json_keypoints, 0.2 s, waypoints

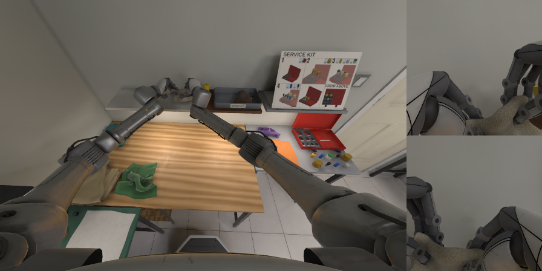R 885 97 400, 55 38 -74, 81 -3 58, 3, tips 17 42 134, 26 60 136, 8 62 137, -11 51 131. L 885 168 400, 51 -44 -74, -81 4 -59, 5, tips 16 -36 135, 25 -57 136, 2 -58 136, -11 -53 130. Base. Head 0 48. Camera 137 1 836, 66 0 -75, 0 -100 0
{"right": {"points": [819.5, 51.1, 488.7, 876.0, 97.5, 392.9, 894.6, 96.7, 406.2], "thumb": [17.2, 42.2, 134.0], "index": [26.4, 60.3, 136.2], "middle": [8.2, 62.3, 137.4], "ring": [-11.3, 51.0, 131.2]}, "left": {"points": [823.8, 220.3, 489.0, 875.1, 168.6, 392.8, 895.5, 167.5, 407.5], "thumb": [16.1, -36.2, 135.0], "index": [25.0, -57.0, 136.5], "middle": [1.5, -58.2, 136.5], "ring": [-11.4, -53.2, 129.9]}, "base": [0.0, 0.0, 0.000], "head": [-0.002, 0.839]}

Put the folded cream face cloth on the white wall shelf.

{"right": {"points": [811.0, 51.7, 479.3, 870.2, 98.0, 385.2, 886.3, 97.3, 397.1], "thumb": [23.1, 84.7, 109.9], "index": [19.3, 32.7, 122.2], "middle": [5.6, 43.3, 127.7], "ring": [-11.2, 51.4, 130.8]}, "left": {"points": [816.8, 220.8, 480.2, 871.0, 168.9, 386.0, 887.1, 168.1, 397.8], "thumb": [23.1, -83.8, 109.8], "index": [19.1, -29.4, 122.2], "middle": [5.6, -41.2, 127.4], "ring": [-11.6, -51.3, 129.1]}}
